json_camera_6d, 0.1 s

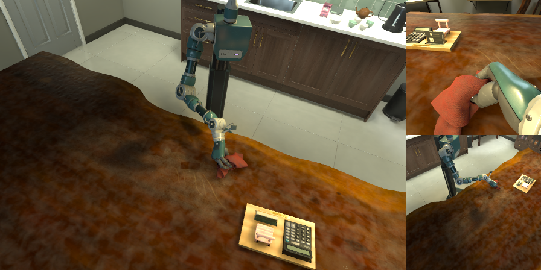R 135 157 1338, 49 77 41, -43 62 -66, 7, tips 4 31 124, 25 50 126, 7 58 127, -10 43 56, -22 42 51. Base. Camera 1840, 7 -70 -71
{"arm": {"position": [0.135, 0.157, 1.338], "rotation": [0.759, -0.146, -0.635, -0.431, 0.618, -0.657], "gripper": 0.007, "thumb": [0.004, 0.031, 0.124], "index": [0.025, 0.050, 0.126], "middle": [0.007, 0.058, 0.127], "ring": [-0.010, 0.043, 0.056], "little": [-0.022, 0.042, 0.051]}, "base": [0.000, 0.000, 0.000]}

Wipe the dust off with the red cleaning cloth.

{"arm": {"position": [0.184, 0.178, 1.324], "rotation": [0.783, -0.185, -0.594, -0.359, 0.645, -0.675], "gripper": 0.000, "thumb": [0.021, 0.082, 0.096], "index": [0.016, 0.026, 0.113], "middle": [0.004, 0.031, 0.111], "ring": [-0.010, 0.042, 0.056], "little": [-0.021, 0.041, 0.051]}, "base": [0.000, 0.000, 0.000]}
